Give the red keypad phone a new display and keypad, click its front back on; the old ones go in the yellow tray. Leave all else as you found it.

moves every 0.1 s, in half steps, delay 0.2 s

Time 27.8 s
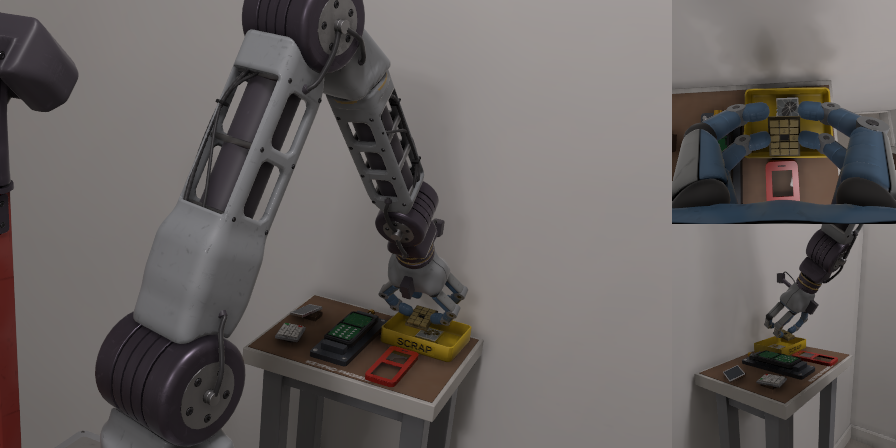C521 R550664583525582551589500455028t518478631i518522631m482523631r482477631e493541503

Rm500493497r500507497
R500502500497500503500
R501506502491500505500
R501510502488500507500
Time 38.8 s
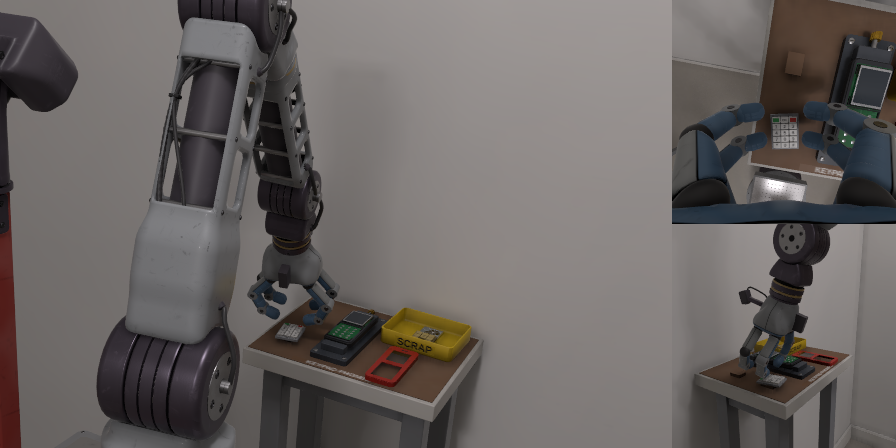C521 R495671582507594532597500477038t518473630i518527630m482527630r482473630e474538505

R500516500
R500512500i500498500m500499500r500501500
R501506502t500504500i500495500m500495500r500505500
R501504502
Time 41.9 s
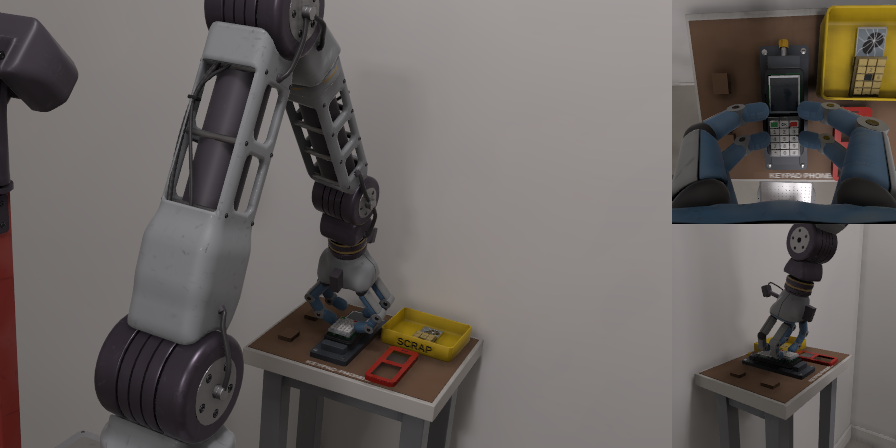C521 R518669578512595531591502458028t518478631i518522631m482524631r482477631e482538503

R500508500493502498500r500507497
R501508502493500498500
R500506500496500498500m500492497
R498506501r500508497
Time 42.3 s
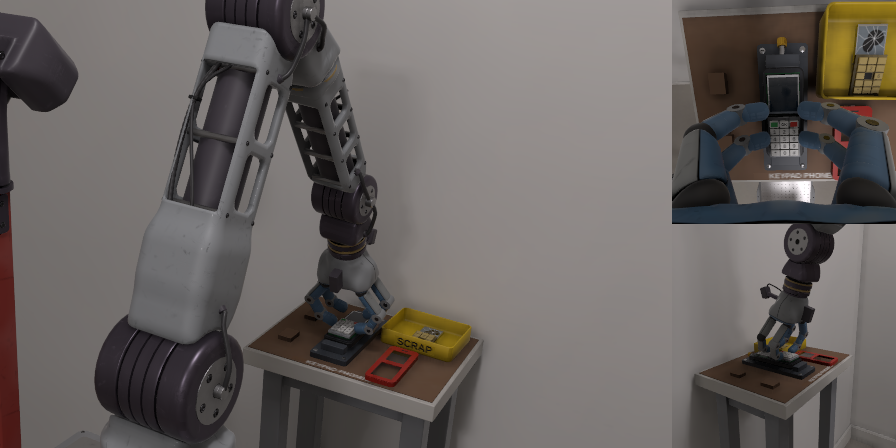C521 R518670578513595527590500457028t518478631i518522631m482524631r482477631e482539505

R498506501t500498500i500502500m500493497r500506497
Rt500495500i500506500m500497497r500502498
R500504500t500493500i500508500m500501498r500499498
R500504500m500502498r500498499
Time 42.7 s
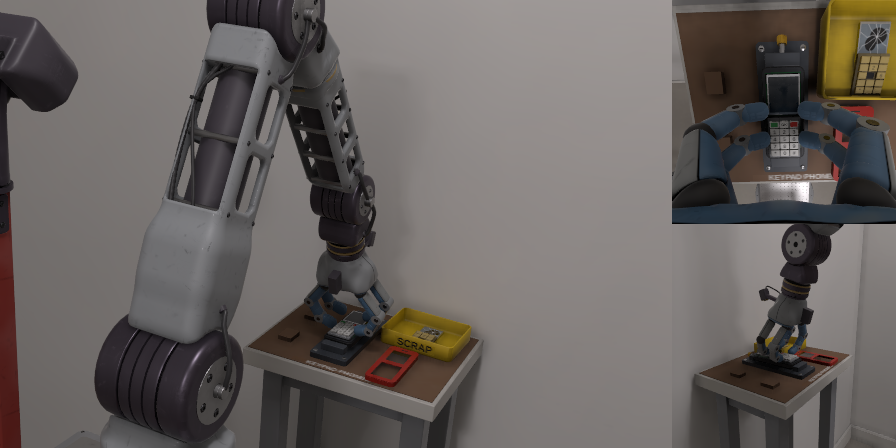C521 R518671578513596527590500457031t518476631i518523631m482524630r482476630e482539506

Rm500503499r500497499
Rm500504500r500496500
Rm500504502r500496501
Rr500497502
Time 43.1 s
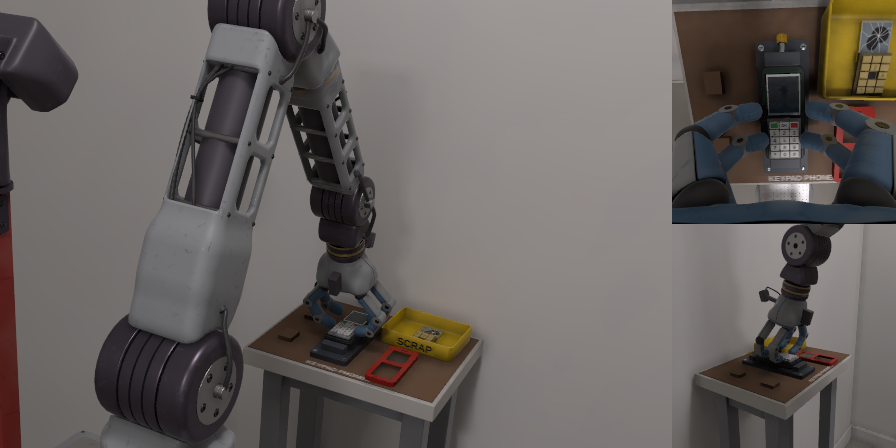C521 R518671578513596527590500457043t518471631i518530631m482526629r482474629e483539506

hold
Rm500501501
R500492500t500497501i500503501m500504501r500496501
R502484499t500496503i500504503m500505503r500495503
R508472494502500499500t500496502i500504502
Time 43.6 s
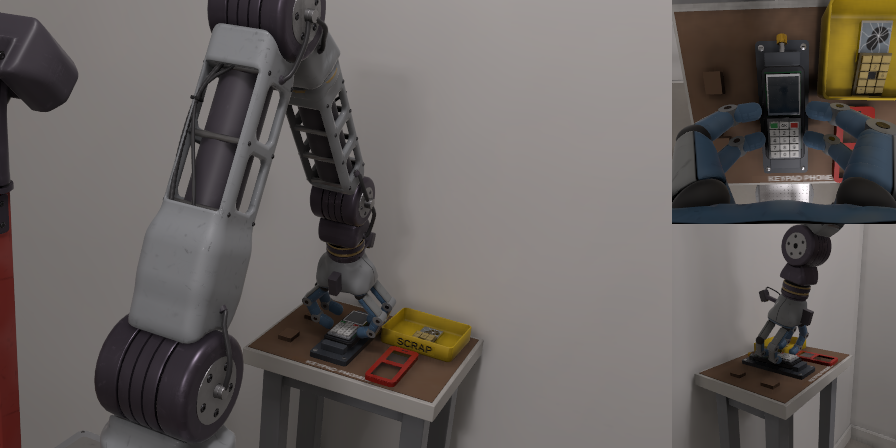C521 R518671578513596527590500457043t518471631i518530631m482529631r482471631e482539506

R518464485506500498500
R539468465510500497500
R562480446513498494500
R566498442513498494500
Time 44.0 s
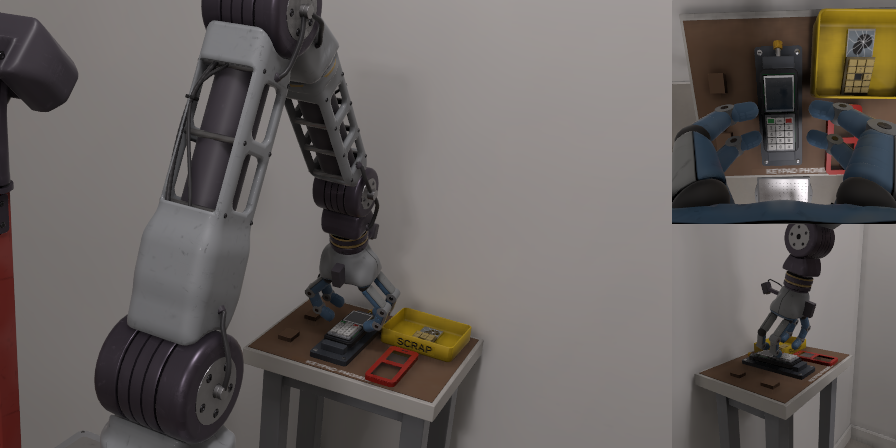C521 R521665576514595529590500457052t518466633i518534633m482534633r482466633e481537499

R560512447512500495500
R545520460507500496500
R531520472
R515514487
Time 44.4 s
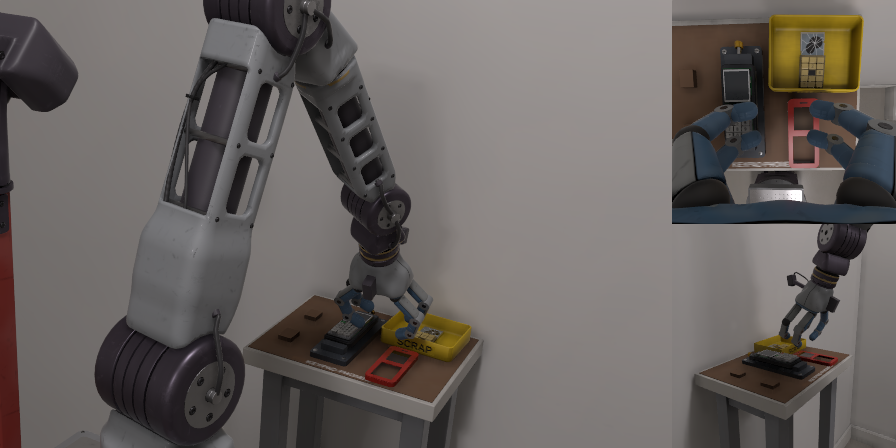C521 R534665565517591538591501458052t518466633i518534633m482534633r482466633e485536493

R506508495
hold
hold
R500514500
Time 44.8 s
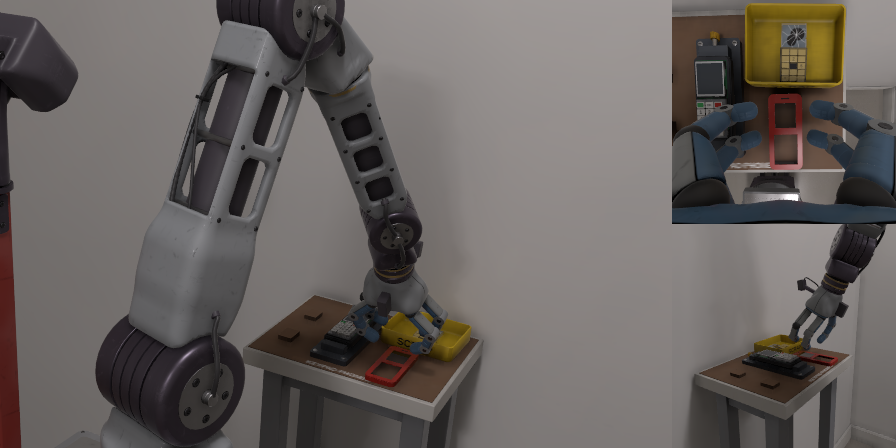C521 R537667562517591538591500458052t518466633i518534633m482534633r482466633e487536494

R502528499
R502536499
R500530500
R501524502
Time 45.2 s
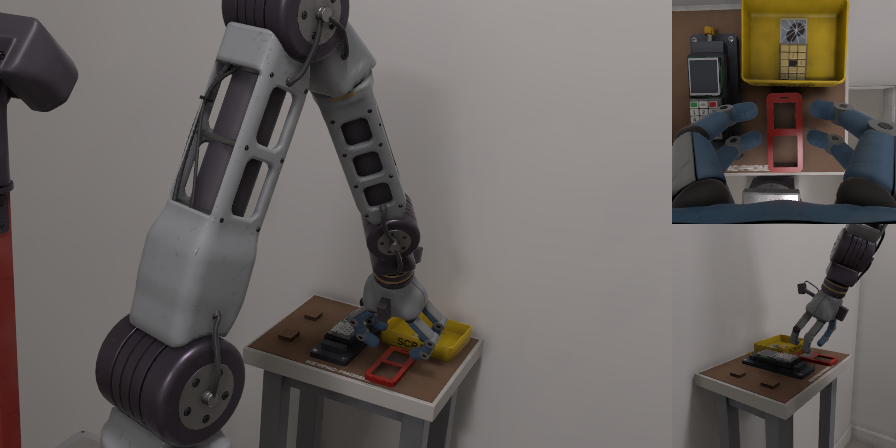C521 R538671562517591538591500458052t518466633i518534633m482534633r482466633e490538497

R500516500502500499500t500503498i500498498m500499498r500502498
R500510500t500506497i500495497m500495497r500505497
Rt500505498i500495498
Ri500496499m500496499r500504499
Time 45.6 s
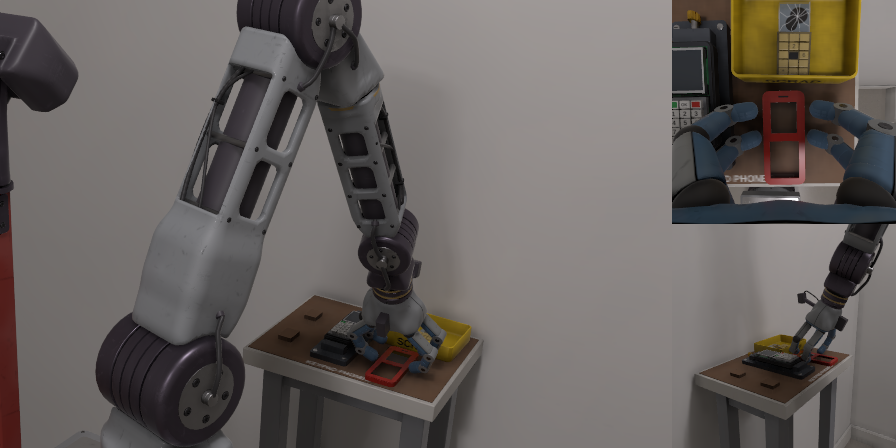C521 R538676562518591538591500458049t518468632i518533632m482533632r482467633e492539500

Ri500497500m500501500r500499500
Rt500501500m500496499r500504499
Rr500505499
Rm500494499
Rr500505499
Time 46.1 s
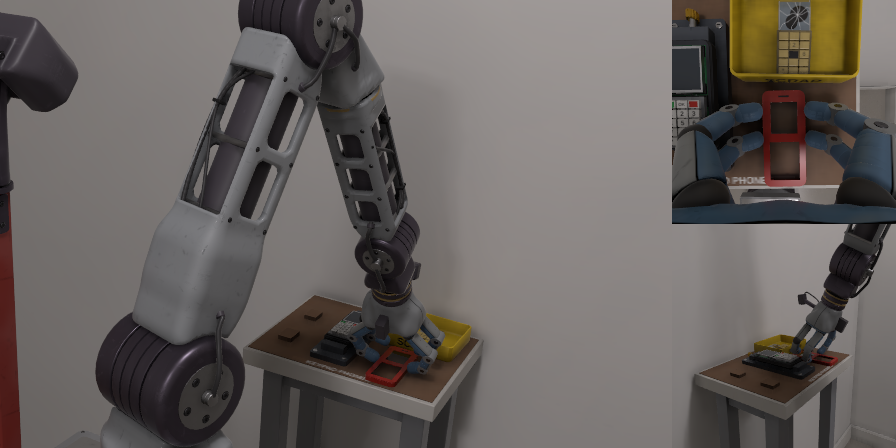C521 R538676562518591538591500458039t518472630i518527631m482530631r482470631e492540500

Rm500494499r500506499
hold
Rm500494499r500507499
R500494500m500493499
R500486500
R498476504m500493499r500507498
R495468507m500493498
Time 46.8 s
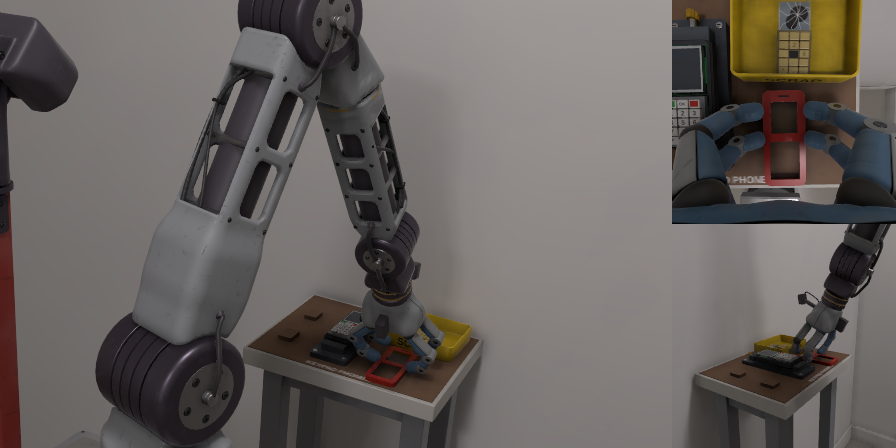C521 R538675562518591538591500458039t518473630i518527631m482529631r482471631e491539499

R485456520
R474448535
R460456555r500508497
R451470567m500492497
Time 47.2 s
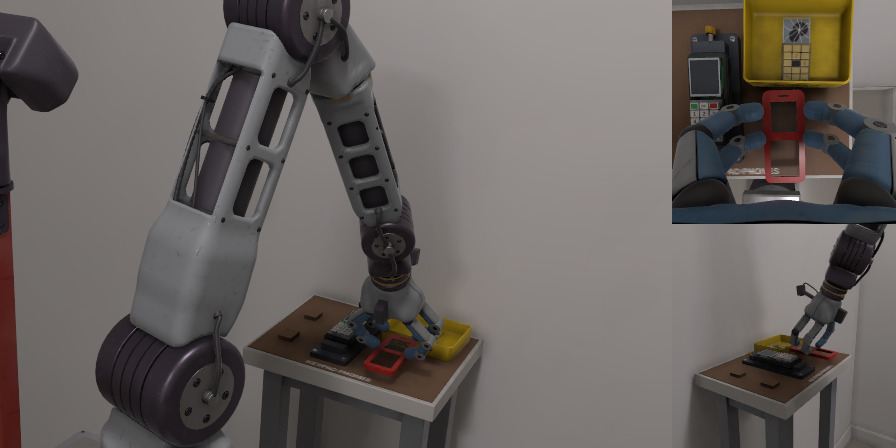C521 R535667565518590539591500458039t518473630i518527631m482529632r482471631e485536495

R450488571
R455500561
R466512547m500492496
R479518531r500509496
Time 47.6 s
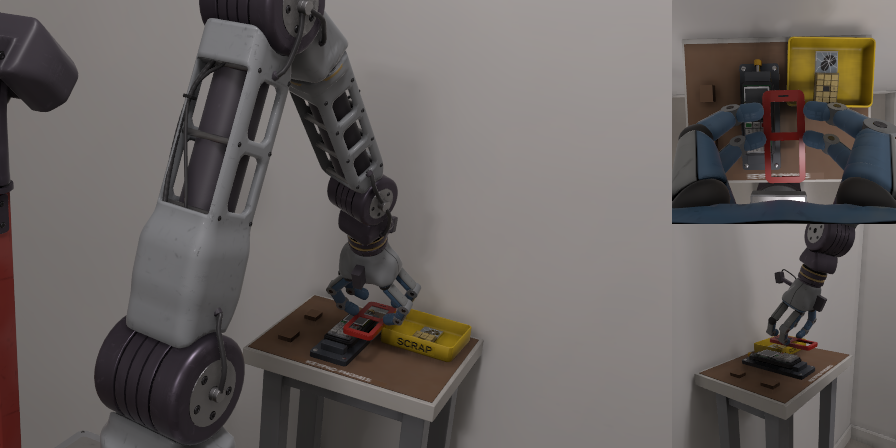C521 R525662578518590539591500458039t518473630i518527631m482529632r482471631e481537499

R487520516m500491496
R495518507
R498510501
hold
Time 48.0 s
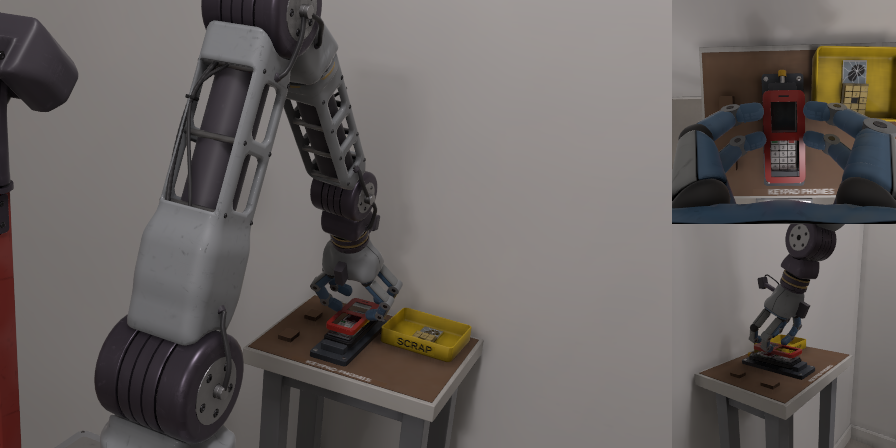C521 R521666584518590539591500458039t518473630i518527631m482529631r482471631e482538504

Rm500490496
Rr500510496
hold
R500504500496500501500
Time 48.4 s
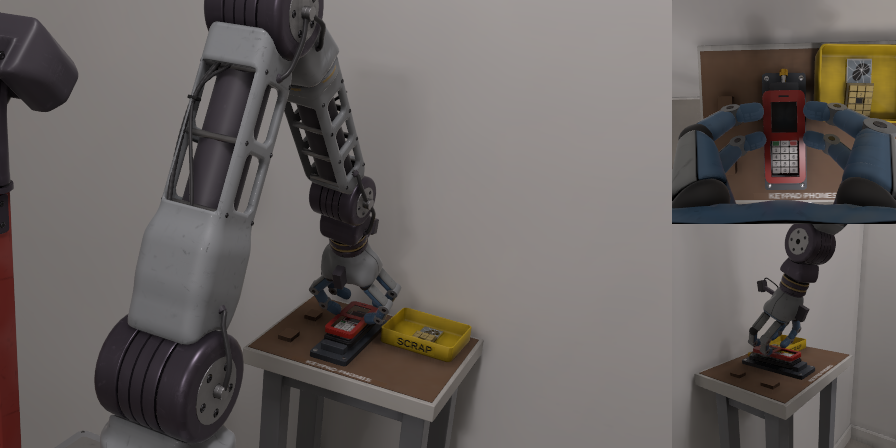C521 R521667584518590539591500458039t518473630i518527631m482529631r482471631e482539504

R500508500494502502500m500489495r500510495
R500510500
R500508500r500511495
R500508500m500489495
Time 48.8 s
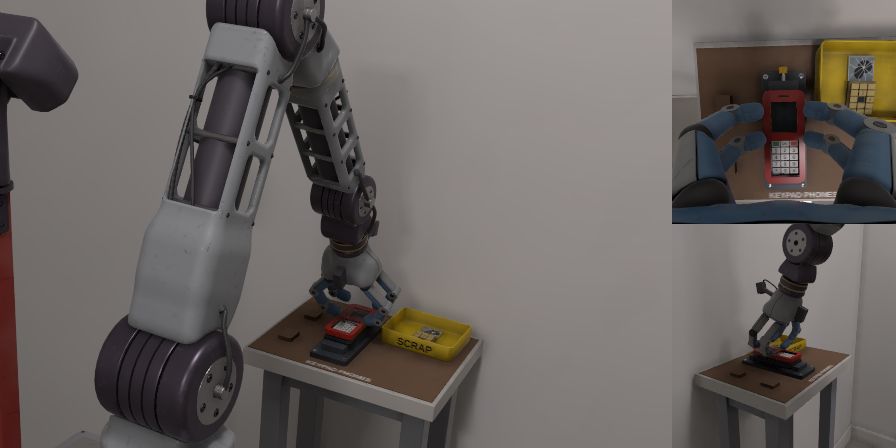C521 R521668584517592536590500457039t518473630i518527631m482529631r482471631e482539505

R501510502
R501510502m500488495r500512495
R501514502
R501516502
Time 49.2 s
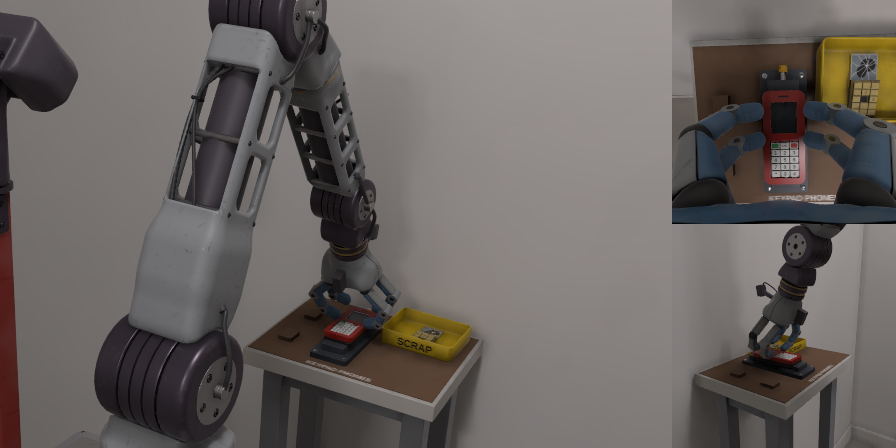C521 R521669584517592537590500457039t518473630i518527631m482529630r482471630e483540506

R501520502m500487497r500513497
R500520503
Rm500487498r500514498
R501512502m500486499
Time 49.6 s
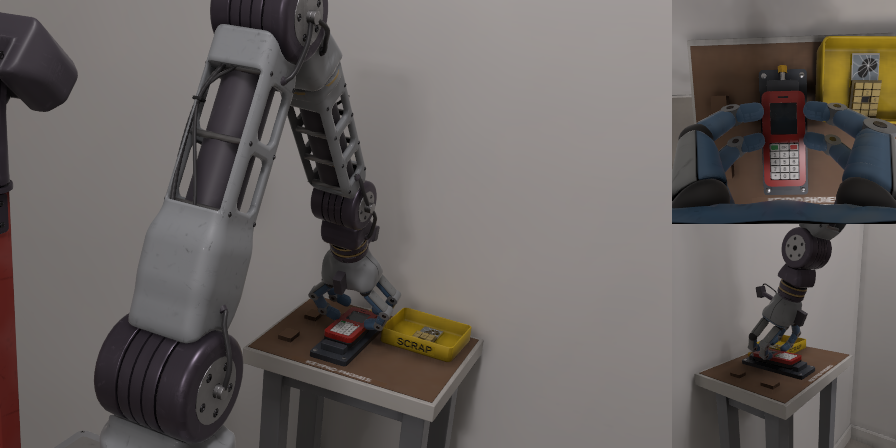C521 R521670584517592536590500457039t518473630i518527631m482529628r482470628e483540507

R500506500t500498500i500502500m500488499r500513499
R500500500m500488499r500513499
R498496501m500489499
R500494500r500513498
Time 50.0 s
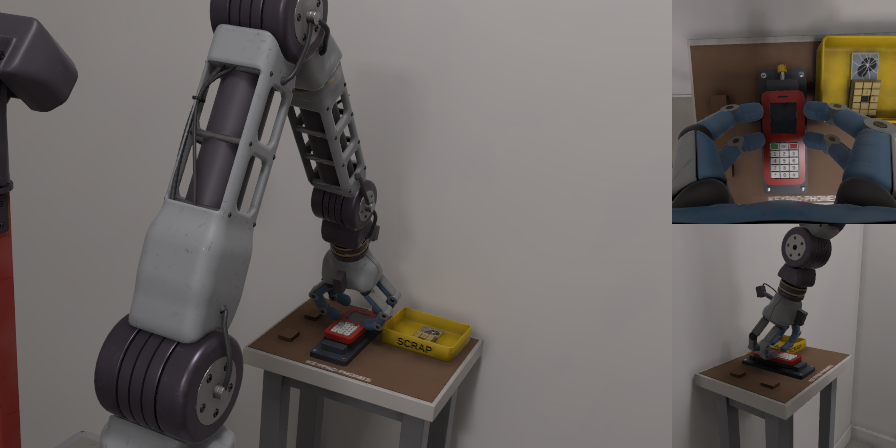C521 R521670584517592536590500457041t518471630i518528631m482529630r482471630e483540506

R500494500r500512497
hold
Rm500489496
Rm500490495r500511495
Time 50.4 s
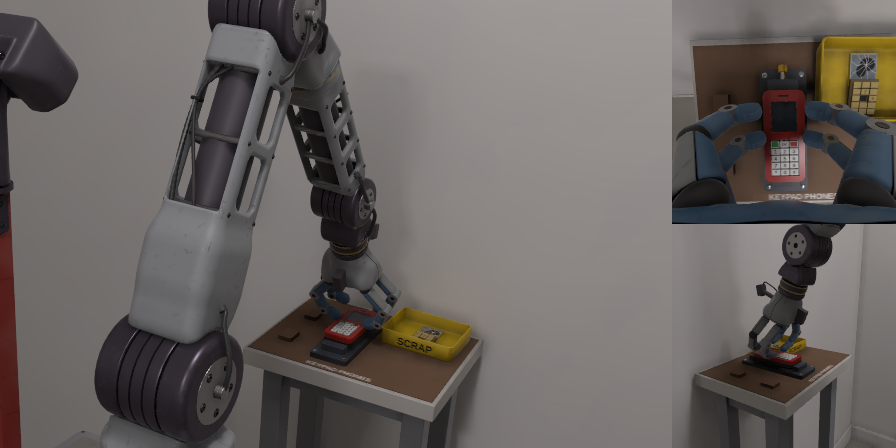C521 R521669584517592536590500457042t518471630i518529631m482529632r482471632e483539506

hold
Rr500510494
Rt500496502i500504502m500494497r500507496
Rt500495503i500505503m500496498r500505498
Rt500496502m500497499r500504499
Ri500502501m500498499r500503499
R500498500m500499499r500502499
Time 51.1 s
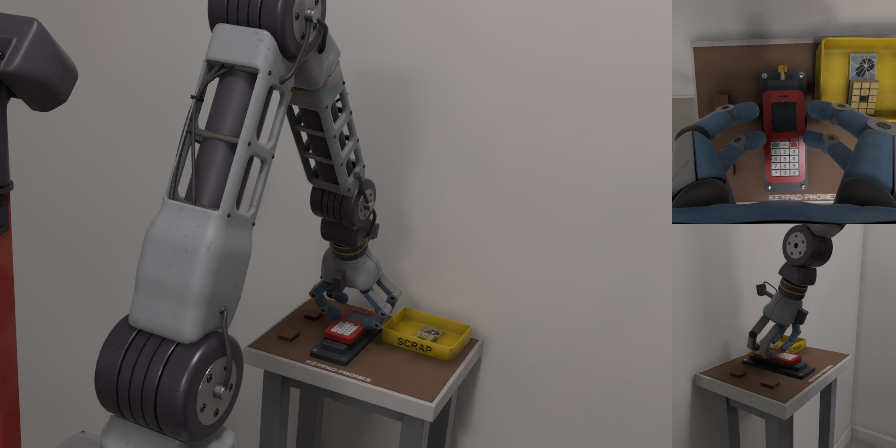C521 R521669584517591537590500457051t518466633i518533633m482529632r482471632e483539506

Rr500501500
Rm500501500r500501500
Rm500502501r500499501
Rm500503501r500498500
Rm500504501r500496501
Rr500496501
Rm500503501
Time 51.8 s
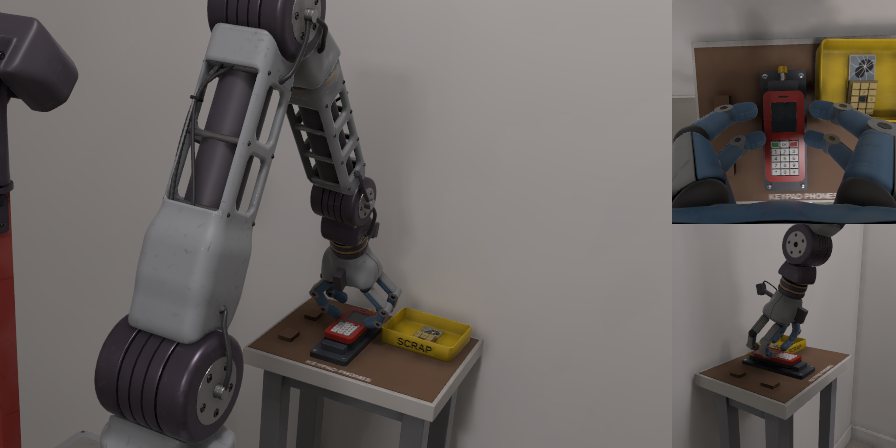C521 R521668584517591537590500457052t518466633i518534633m482531632r482470632e483539506

R500494500
R500484500t500499502i500501502m500502502r500497502
R500474500t500495507i500505506m500505506r500494506
R499464498t500493510i500508510m500508510r500491510
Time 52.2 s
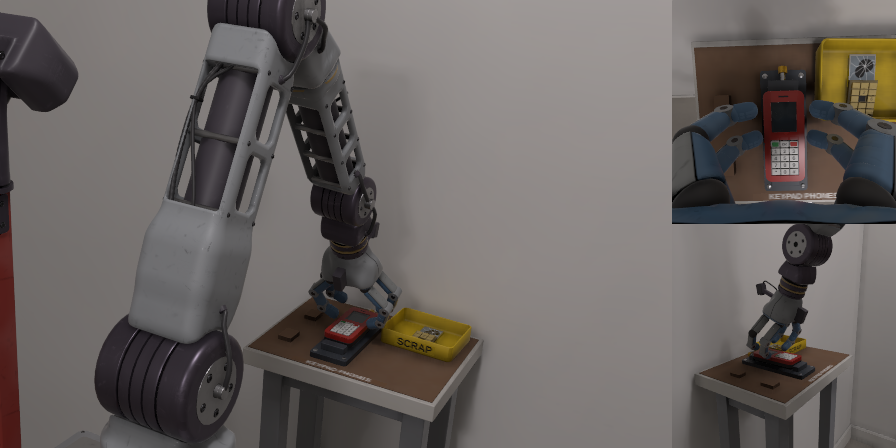C521 R521668584517592536590500457052t518466633i518534633m482534633r482467633e482539504

R498448494t500492511i500510511m500510511r500490511
R494434487t500491507i500510507m500510507r500490507
R486430470498500501500t500490503i500510503m500510503r500490503
R476436452496500501500t500489501i500510501m500510501r500490501
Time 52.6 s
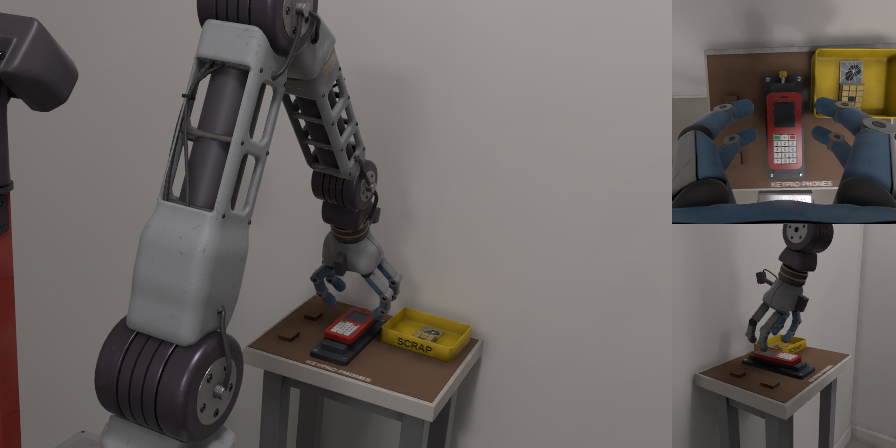C521 R521658583517591537590500457071t518458645i518544645m482544645r482455645e478536497

R470452439496500501500t500487500i500511500m500511500r500489500
R469466438497500503500t500488500i500511500m500511500r500489500
R474472447t500488500i500512500m500512500r500489500
R481476461t500489500i500512500m500512500r500488500
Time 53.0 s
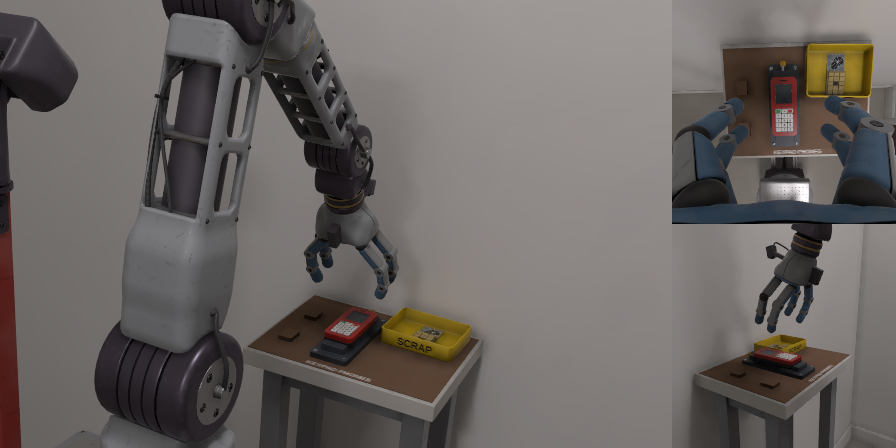C521 R516646573517592535590500457098t518443647i518557647m482557646r482443646e470532481

R492486481t500490500i500512500m500511500r500488500
Rt500493500m500507500
R500500500m500504500
hold
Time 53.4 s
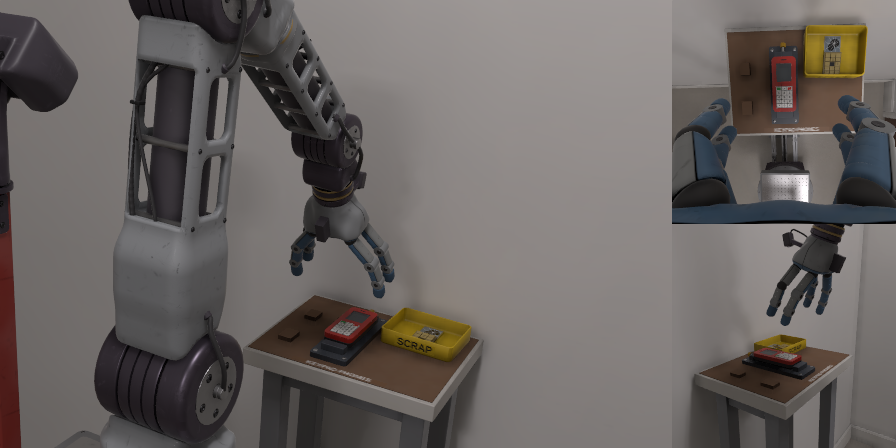C521 R512642566516592535590500457126t518429647i518572646m482572646r482428646e467531474

hold
hold
hold
hold
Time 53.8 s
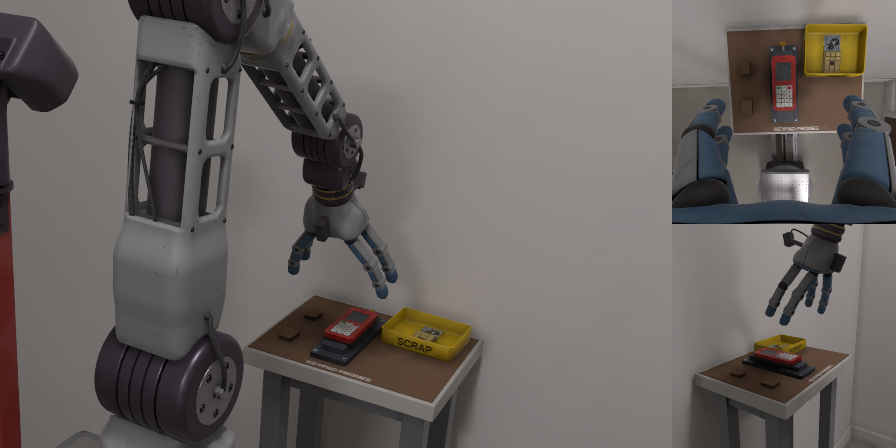C521 R512642566516593534590500457126t518426647i518574646m482574646r482426646e467531474

hold
hold
hold
hold
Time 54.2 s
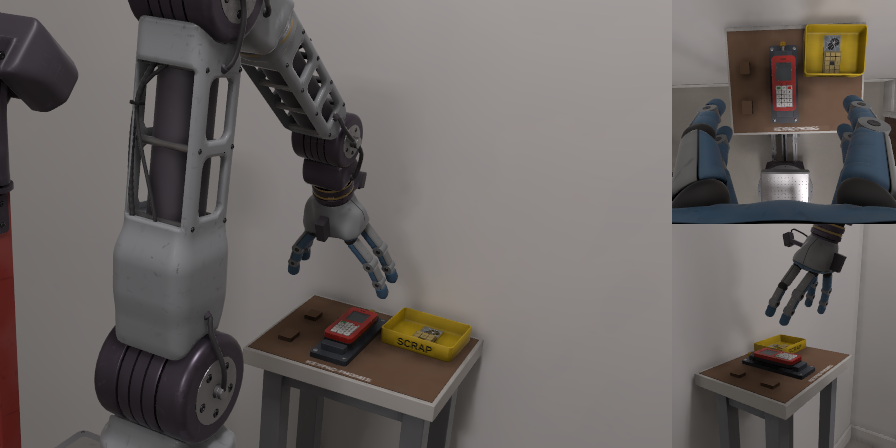C521 R512642566516593534590500457126t518426647i518574646m482574646r482426646e467531474

hold
hold
hold
hold
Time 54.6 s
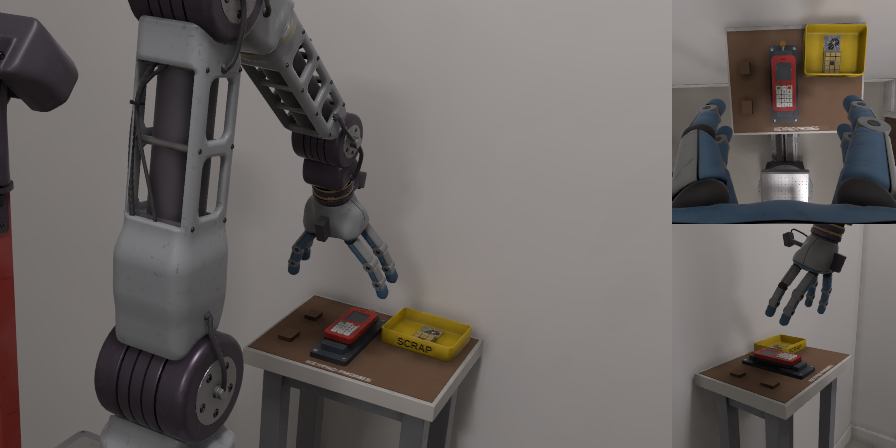C521 R512642566516593534590500457126t518426647i518574646m482574646r482426646e467531474

done
